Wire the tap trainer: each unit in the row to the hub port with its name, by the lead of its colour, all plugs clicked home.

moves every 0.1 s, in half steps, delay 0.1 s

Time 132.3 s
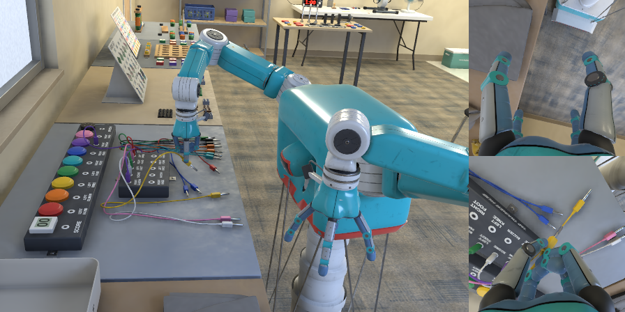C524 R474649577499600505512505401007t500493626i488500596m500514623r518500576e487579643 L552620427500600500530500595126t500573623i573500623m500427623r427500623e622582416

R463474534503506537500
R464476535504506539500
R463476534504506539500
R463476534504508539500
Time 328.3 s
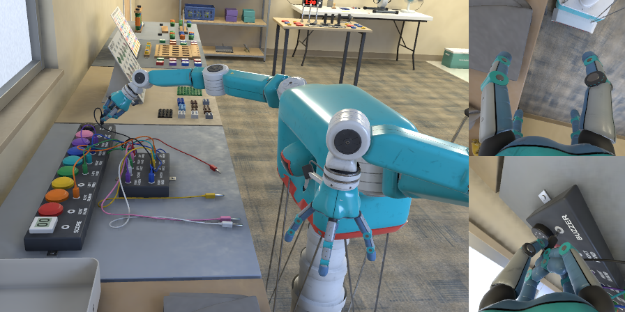C524 R386660677430571489522508403007t500493626i488500596m500514624r518500575e493612663 L552620427500600500530500596126t500573623i573500623m500427623r427500623e622582416

R500516500
R496520495
R496524495
R499518498
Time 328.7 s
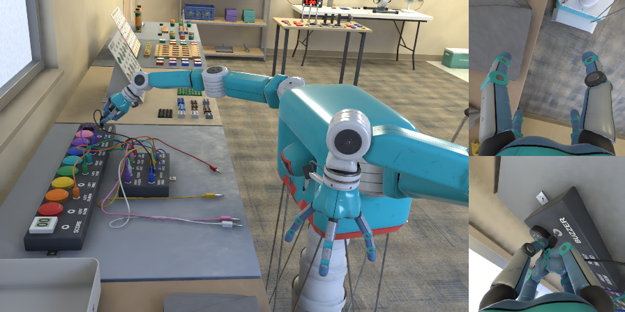C524 R386662676430571489522507403007t500493626i488500596m500514624r518500575e492613662 L552620427500600500530500595126t500573623i573500623m500427623r427500623e622582416

R504522502
R508526506
R508528506
R505532503
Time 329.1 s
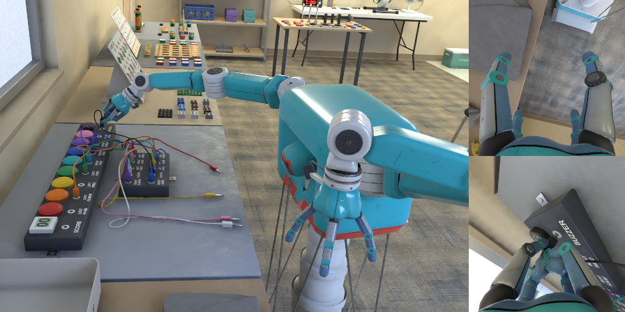C524 R386663677429570489522507403007t500494626i488500596m500515624r518500575e492614662 L552620426500600500530500596126t500573623i573500623m500427623r427500623e622582416

R503538500
R500542497
R500546500
R503532500
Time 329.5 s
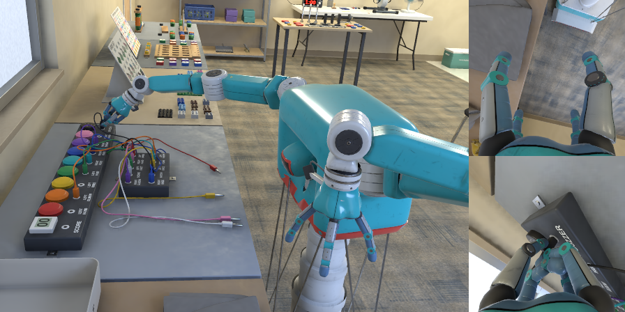C524 R386665677429570489522507403007t500494625i488500596m500515623r518500575e492616661 L552620426500600500530500595126t500573623i573500623m500427623r427500623e622582416

hold
R503530500
R503518500
R503508500
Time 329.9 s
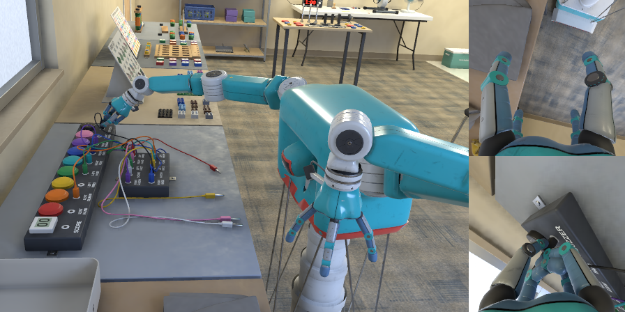C524 R386665677429570489522507403007t500494625i488500596m500515623r518500575e491617660 L553620426500600500530500596126t500573623i573500623m500427623r427500623e622582416

R503506500
hold
hold
Rt500496501m500492496
Rt500475505m500500499
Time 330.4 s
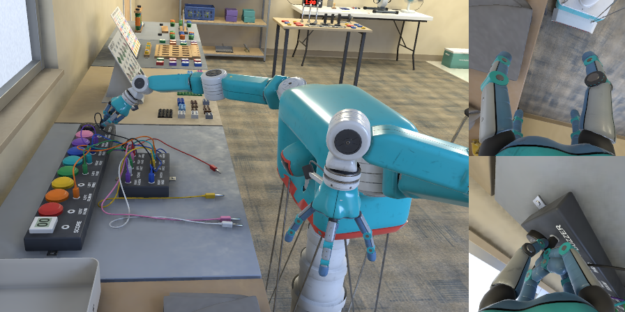C524 R386665677430571489522507403007t500494625i488500596m500515623r518500575e492616661 L552620427500600500530500596126t500573623i573500623m500427623r427500623e622582416

Rt500484502
Rt500484501
Rt500484499m500501500
Rt500490499m500499500
